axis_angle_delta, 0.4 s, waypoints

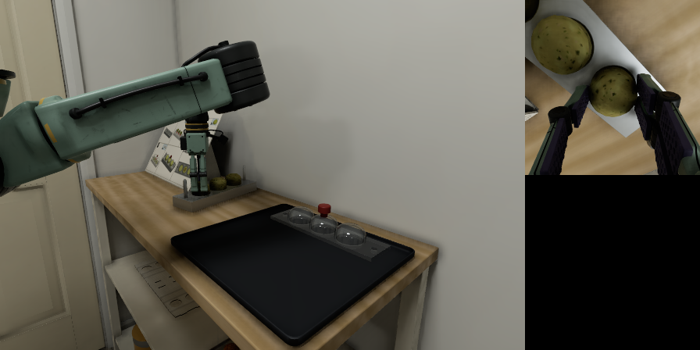R 660 260 63, 0 0 -100, -53 -85 0, 51. Base. Camera 298 -487 281, 60 76 -23, 78 -62 0

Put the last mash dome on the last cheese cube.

position: 0.0 0.0 0.1; rotation: 0.00 0.01 -1.00 0.8; gripper: 6.1
base: 0.0 0.0 0.0
